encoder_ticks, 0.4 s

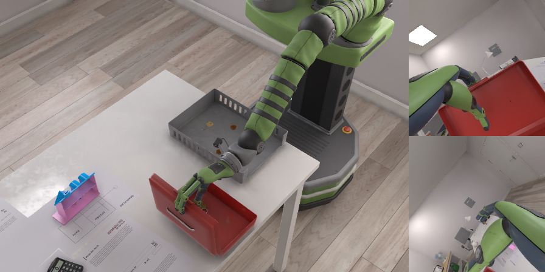R joints -18 6 -2 131 19 -44 54, 653 -122 582, 75 66 -7, 66 -75 1, 118, tips 15 -28 141, 23 110 144, 6 110 144. L joints -5 74 -25 54 -16 -26 17, 999 247 186, 65 -4 -76, -76 5 -65, 70, tips 15 1 145, 23 -85 144, 6 -83 144. Torso joints 524. Camera 1570 832 1345, -50 -46 -73, -67 74 -1
1846,2115,2030,3533,2260,1547,2667,118,15,-28,141,23,110,144,6,110,144,1996,2887,1763,2665,1868,1750,2240,70,15,1,145,23,-85,144,6,-83,144,524

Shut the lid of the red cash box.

1846,2115,2030,3533,2260,1547,2667,118,15,-28,141,23,110,144,6,110,144,1939,2771,1738,2925,1904,1636,2195,68,15,1,145,23,-82,144,6,-83,144,524
